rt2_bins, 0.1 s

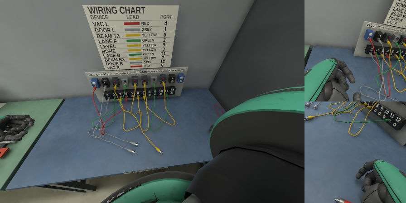R 138 -514 28, -12 29 -95, 93 37 -1, 46, tips 15 5 122, 15 88 123, 7 44 74, -10 40 66, -21 39 60. L 481 289 224, -22 -73 -65, -97 24 5, 11, tips 18 -28 106, 17 -65 108, 6 -43 74, -10 -40 66, -21 -39 60. Base. Head -28 45. Camera 79 -38 595, 61 -33 -72, -47 -88 1

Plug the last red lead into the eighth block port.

0 125 127 125 128 128 128 133 128 128 128 128 128 128 128 128 128 128 128 128 128 128 128 128 128 128 128 128 128 223 128 128 128 128 128 128 128 128 128 128 128 128 128 128 128 128 128 128 128 128
